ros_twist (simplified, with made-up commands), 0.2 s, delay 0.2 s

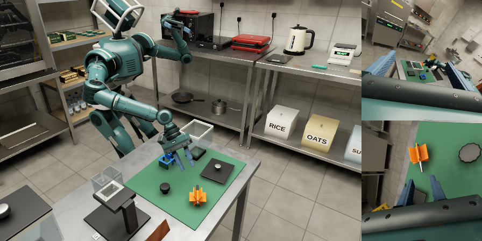R 622 -513 106, 56 -32 -77, -83 -29 -48, 34. L 354 120 497, 69 -72 -7, -67 -68 30, 110. Base. Camera 868 -1193 738, -32 80 -51, 93 36 -2

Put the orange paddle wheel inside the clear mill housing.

right_twist: {linear: {x: 0.004, y: -0.003, z: -0.003}, angular: {x: 0.00, y: 0.00, z: 0.00}}
right_gripper: {position: 0.034}
left_twist: {linear: {x: 0.000, y: 0.000, z: 0.000}, angular: {x: 0.00, y: 0.00, z: 0.00}}
left_gripper: {position: 0.110}
cmd_vel: {linear: {x: 0.000, y: 0.000}, angular: {z: 0.00}}
